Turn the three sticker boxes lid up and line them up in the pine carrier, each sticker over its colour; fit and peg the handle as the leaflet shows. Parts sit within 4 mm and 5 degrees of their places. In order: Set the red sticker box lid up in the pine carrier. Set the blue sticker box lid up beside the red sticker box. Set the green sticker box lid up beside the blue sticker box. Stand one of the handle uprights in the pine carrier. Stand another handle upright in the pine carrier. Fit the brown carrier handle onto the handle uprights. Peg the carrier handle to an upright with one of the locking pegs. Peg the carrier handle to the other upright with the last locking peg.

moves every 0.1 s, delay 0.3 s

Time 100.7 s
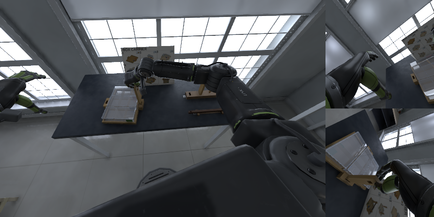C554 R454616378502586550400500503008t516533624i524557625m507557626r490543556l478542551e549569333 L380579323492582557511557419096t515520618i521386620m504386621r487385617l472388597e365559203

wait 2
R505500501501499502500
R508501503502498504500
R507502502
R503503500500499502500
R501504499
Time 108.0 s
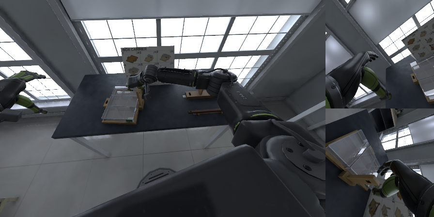C554 R456621379497586552400496500049t516515624i524579625m506578625r490541565l479539559e553572332 L380579323492582557511557419096t515520618i521386620m504386621r487385617l472388597e365559203

R550496510
R555500511499499500500
R556501511499498499500
R555500511
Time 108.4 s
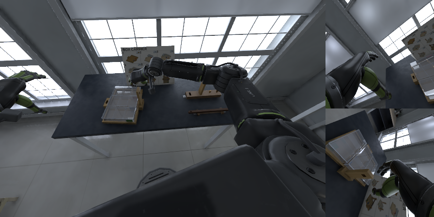C554 R464615381497585552400497500049t515515624i524579625m506578625r490540566l478539560e561568332 L380579323492582557511557419096t515520618i521386620m504386621r487385617l472388597e365559203

R554499511
R554499511500499499500
R554500511
R554500512499499499500e525497484
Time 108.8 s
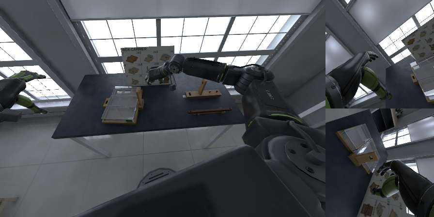C554 R487615385496586551400497498049t515515624i524579625m506578625r490540566l478539560e578567326 L380579323492582557511557419096t515520618i521386620m504386621r487385617l472388597e365559203

R555500512499498499500e522496485
R555500511e520499485
R554501511500499500500e518500485
R553500511500499500500e514499488
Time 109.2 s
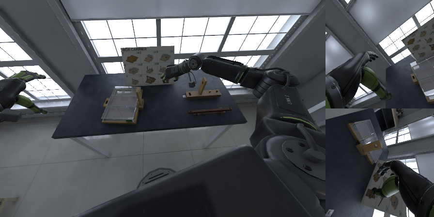C554 R511616390497586551400498497049t515515624i524579625m506578625r490540566l478539560e591566319 L380579323492582557511557419096t515520618i521386620m504386621r487385617l472388597e365559203

R554499511500499499500
R554500511500498499500
R554500511
R553500511500499499500
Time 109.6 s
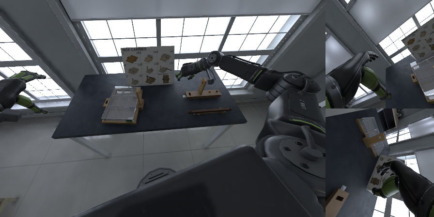C554 R534616395496586551400498495049t515515624i524579625m506578625r490540566l478539560e599566312 L380579323492582557511557419096t515520618i521386620m504386621r487385617l472388597e364559203

R551499510500499499500
R541500508
R529500506
R514499503
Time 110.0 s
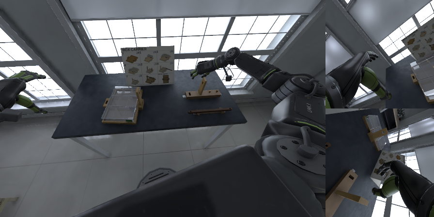C554 R557616400496586550400499493049t515515624i524579625m506578625r490540566l478539560e602566310 L380579323492582557511557419096t515520618i521386620m504386621r487385617l472388597e364559203

R503498500500500499500
hold
hold
hold
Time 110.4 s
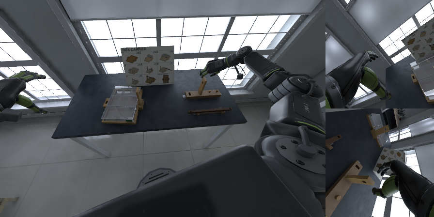C554 R571617403495586550400499492049t515515624i524579625m506578625r490540566l478539560e600567311 L380579323492582557511557419096t515520618i521386620m504386621r487385617l472388597e364559203

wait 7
R499499498
hold
hold
R499506499t500503500i500498500m500497500e498500503
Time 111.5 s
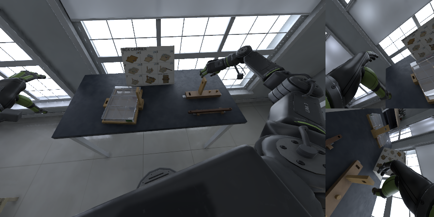C554 R571616403496586550400500492049t515515624i524579625m506578625r490540566l478539560e600567311 L380579323492582557511557419096t515520618i521386620m504386621r487385617l472388597e364559203

R499514500t500505500i500495500m500495500e496503503
R498517500m500495500e495506504
R499516501t499505500i500495500m500495500
R499514501t499504500i500496500m500495500
